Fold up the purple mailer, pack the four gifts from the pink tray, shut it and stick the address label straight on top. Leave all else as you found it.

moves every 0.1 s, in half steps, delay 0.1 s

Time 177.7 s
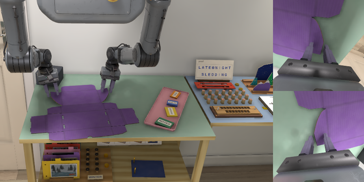C530 R478715614480598494406479473036e519625542 L413715596520598505406521474036e408626513

R470482493493500526500 L529482508507500474500
R469474491493500526500 L533476508507500474500
R459472488494500525500 L541474509507500477500
R461474487494500520500 L541474509506500480500
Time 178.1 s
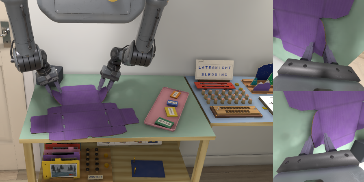C530 R471711612462592489412460475036e512624541 L419711598538592511412540475036e416625515

R459482488496500512500e486498504 L542482511503500486500
R455494488e499500503 L543494513
R458510489 L545508512
R461522487 L540522511
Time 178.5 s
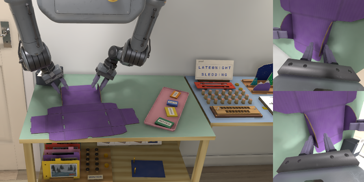C530 R463708610455589487415454476036e510624542 L428708600545588513415547476036e419624517

R470530490502500492500 L530532507498500508500
R479536492505498482500 L520536506495500518500
R488526496505498485500 L511526503495500515500
R496512498 L504512500498500508500
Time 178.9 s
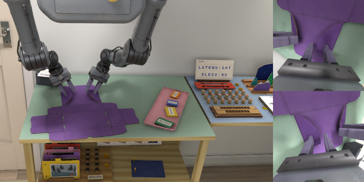C530 R457714608463592489411461475036e512624543 L433714602538592510411539475036e417624517

R500500500501500497500 L499500498500500504500
R506488501501500494500 L495488496498500504500
R521476503503500486500 L479476492496500512500
R538468507506500480500 L464468487494500520500
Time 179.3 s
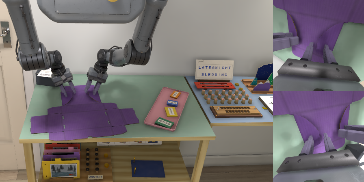C530 R457713608466594490410465474036e512624542 L433713602534593509410535475036e417625516

R548470494507500477500 L463470471493500523500
R548476472505500478500 L475476452495500522500
R546488445504500483500 L489488426496500517500
R545496425504500491500 L500496410496500509500
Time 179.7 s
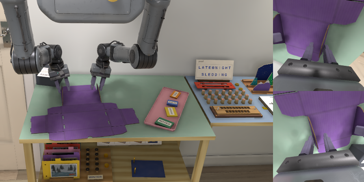C530 R467707606482598495406481473036e519626536 L426707595519598505405519474036e413626508

R553504422502500492500 L494504407497500507500
R566510435502500492500 L477510411498500508500
R574520456503500493500 L461522423498500508500
R579534467501500494500 L450534432499500506500
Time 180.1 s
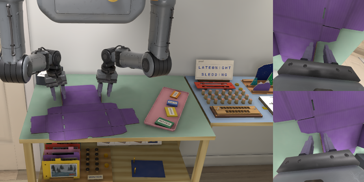C530 R479707591489599497404489473036e532625521 L424707575511599503404512474036e408625489

R562538482 L457538454e470492474
R532536491 L475536475498500501500e478498495
R512528500 L490528495
R506520501 L497522499
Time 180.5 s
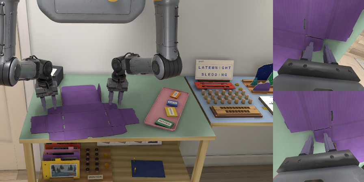C530 R491715586491600497404491473036e540624518 L415715565509600502404509473036e402623483

R500512500 L498512501
L498504501
L500502500
hold
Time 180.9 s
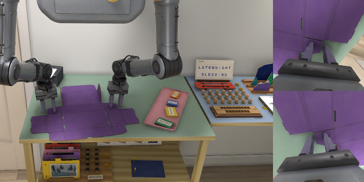C530 R492718586492600497404491473036e540624519 L415718565509600502404509473036e401623484

R500500500
Re510500508
Re517500515
Re519498519
R494500499 L507502500
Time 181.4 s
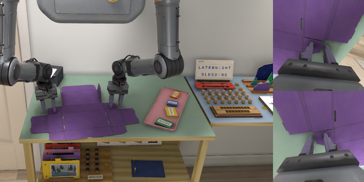C530 R492718586492600498404491473036e543624522 L415718565509600502404509473036e401623484

R489502493 L518502503
R485502491 L525502503500502500500
R486500492501500497500 L522502505
R485496495502500492500 L519498504499502506500
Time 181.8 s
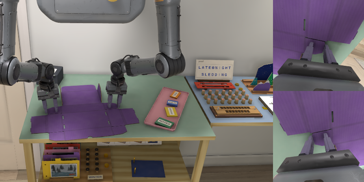C530 R490718585493600498404492473037e543624522 L417718565507600502404507473037e400623485

R485490495505498485500 L519490504497500514500
R483482496505498485500 L520484506497500514500
R481478496502500492500 L523480507498502508500
R474472493499498506500 L529472508501502494500
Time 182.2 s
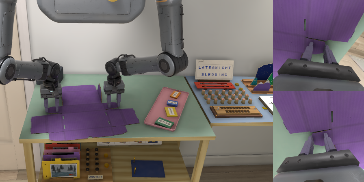C530 R490715585505600501404505474037e546624527 L418716565495600499404495473037e394623488

R469466491496498519500 L534464509506502480500
R463464490492498529500 L540462511510502470500
R460468489492498533500 L541466512510502468500
R466478491492500529500 L537478510508500471500
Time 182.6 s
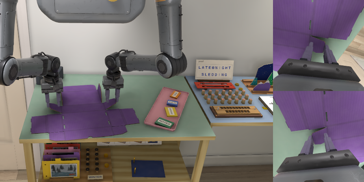C530 R486707584494600498404494473037e540623516 L421708566506600501404507473037e406623481

R474490493494500520500 L529490508506500480500
R493506497 L508506502
R517522504501498502500 L486522497501500497500
R531534509 L471534492500500500500
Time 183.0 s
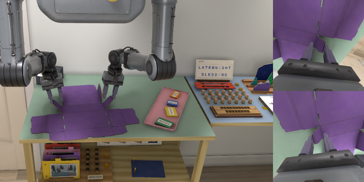C530 R485705583485599495405484474036e535624513 L423705566516599504405516474037e412622480

R535536511 L469538491
R526536507499500506500 L475536494501500494500
R511536503498500508500 L489534497504500491500
R493522497495500515500e482504509 L508522502505500485500
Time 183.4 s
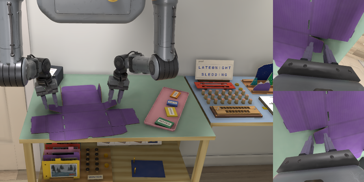C530 R491713585483598495405482473036e536624515 L417713565517598505405518474036e411623482

R477500493493500523500 L522502505505500478500
R468482494493500526500 L531482511507500474500
R464470492493500526500 L532470510507500474500
R461466487493500523500 L540466511507500477500e546498528
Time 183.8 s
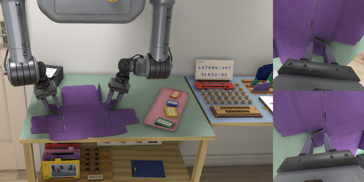C530 R486712584467594490410465475036e525624515 L422712566534594509410535475036e423623487

R458466486494500520500 L544466510506500480500e525498522
R451476486497500514500 L550476511503502486500e501500509
R445492487499500506500 L555490515e486502497
R448510485 L552510515e487502494
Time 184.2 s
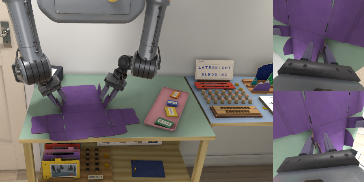C530 R477706581455589488415454476036e518624514 L431706569545589512415546477036e425623489

R454526487 L548526512e490502499
R465538489500500493500 L538536512499500506500
R474542493504500483500 L526542507496500517500
R488532496505500482500 L513532501496500517500
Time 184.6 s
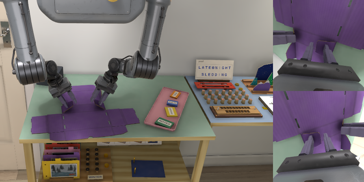C530 R466712578459590488413457476036e521624515 L441712572542590511413543477036e420623488

R496516498 L504514500498500508500
R502504499 L501504497
R504496500502500499500 L498496497498500501500
R513484501501500494500 L490484495499500506500
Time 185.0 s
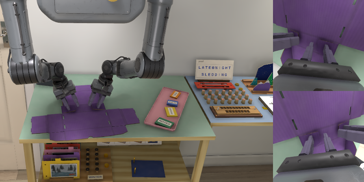C530 R465714578465593490410463475036e523624515 L442714572536593510410537476036e419624488

R522470505503500489500 L479470492497498511500
R535468507504500483500 L465468486495500518500
R548474505507500477500 L456476478493500523500
R554482488507500477500 L460484463494500520500
